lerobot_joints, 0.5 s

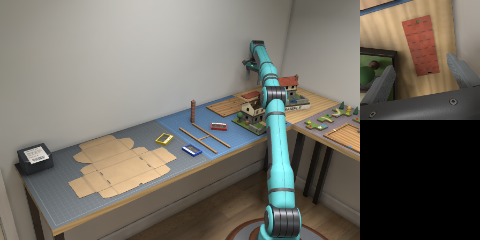R joints 39 44 39 0 97 52, 832 -618 108, -2 1 -100, 100 -2 -2, 84. Base. Camera -553 1078 942, 69 -55 -47, -61 -79 3
{"j1.pos": 38.6, "j2.pos": 44.3, "j3.pos": 39.3, "j4.pos": -0.4, "j5.pos": 97.0, "j6.pos": 52.4, "grip.pos": 76, "forward.pos": 0.0, "left.pos": 0.0, "turn_left.pos": 0.0}

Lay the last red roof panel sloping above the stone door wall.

{"j1.pos": 39.0, "j2.pos": 43.7, "j3.pos": 48.2, "j4.pos": -0.1, "j5.pos": 87.7, "j6.pos": 51.9, "grip.pos": 76, "forward.pos": 0.0, "left.pos": 0.0, "turn_left.pos": 0.0}
